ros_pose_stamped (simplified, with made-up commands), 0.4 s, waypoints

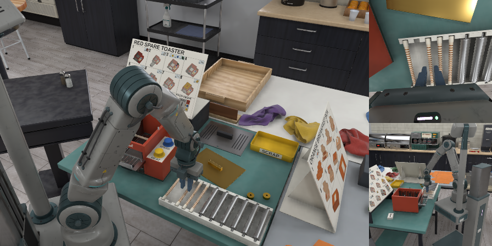R 419 109 60, 0 0 -100, 65 -76 0, 18. Base. Camera 136 -634 913, 28 77 -58, 94 -35 0
pose: {position: {x: 0.4191, y: 0.1092, z: 0.0604}, orientation: {x: 0.939, y: 0.345, z: -0.002, w: 0.000}}
gripper: {position: 0.0182}
base: {forward: 0.0000, left: 0.0000, turn_left: 0.000}

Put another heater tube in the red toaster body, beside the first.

pose: {position: {x: 0.4191, y: 0.1093, z: 0.0344}, orientation: {x: 0.939, y: 0.345, z: -0.002, w: 0.000}}
